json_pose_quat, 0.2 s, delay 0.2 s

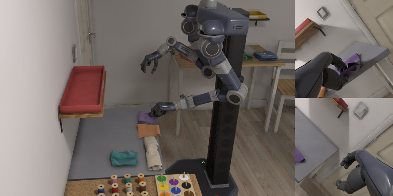R 334 -231 215, 25 6 -97, 93 25 26, 40, tips 15 19 124, 24 74 125, 6 74 125, -10 41 66, -21 39 60. L 314 4 16, 56 -6 -83, -82 9 -56, 2, tips 16 -42 121, 23 -59 124, 7 -58 124, -10 -43 56, -22 -42 51. Base. Camera 515 1616 942, -8 -89 -44, -100 9 0
{"right": {"position": [0.334, -0.231, 0.215], "rotation": [0.082, 0.603, 0.787, 0.103], "gripper": 0.040, "thumb": [0.015, 0.019, 0.124], "index": [0.024, 0.074, 0.125], "middle": [0.006, 0.074, 0.125], "ring": [-0.010, 0.041, 0.066], "little": [-0.021, 0.039, 0.060]}, "left": {"position": [0.314, 0.004, 0.016], "rotation": [0.197, -0.639, 0.710, -0.221], "gripper": 0.002, "thumb": [0.016, -0.042, 0.121], "index": [0.023, -0.059, 0.124], "middle": [0.007, -0.058, 0.124], "ring": [-0.010, -0.043, 0.056], "little": [-0.022, -0.042, 0.051]}, "base": [0.000, 0.000, 0.000]}

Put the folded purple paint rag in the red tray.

{"right": {"position": [0.334, -0.231, 0.216], "thumb": [0.015, 0.020, 0.124], "middle": [0.006, 0.075, 0.125], "ring": [-0.010, 0.041, 0.065]}, "left": {"position": [0.322, 0.005, 0.043], "rotation": [0.204, -0.637, 0.707, -0.228], "gripper": 0.000, "thumb": [0.017, -0.050, 0.118], "index": [0.022, -0.054, 0.122], "middle": [0.006, -0.053, 0.121], "ring": [-0.010, -0.042, 0.056]}}
